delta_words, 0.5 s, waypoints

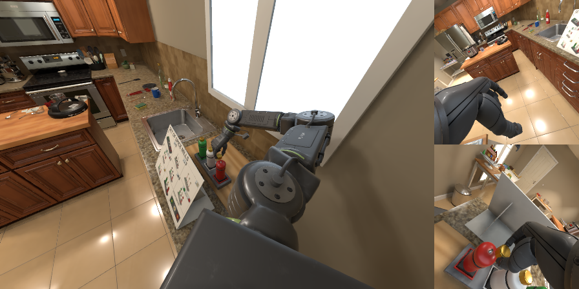R 11 511 490, 0 100 0, -86 0 -51, 10, tips 12 24 105, 12 55 106, 5 38 53, -9 36 47, -18 35 43. L -486 369 -240, 18 97 18, 71 0 -71, 37, tips 12 -5 104, 13 -73 106, 5 -37 62, -9 -34 55, -18 -33 50. Base. Head -65 42. Camera 1622, 0 67 75, 100 0 0

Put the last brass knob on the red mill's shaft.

R right 7 down 1 near 11 tipaway 0 close 10t501516495i503482494m500500500r500500500l500500500 L open 1t500501500i500499500m499501500r500500500l500500500 B500500500
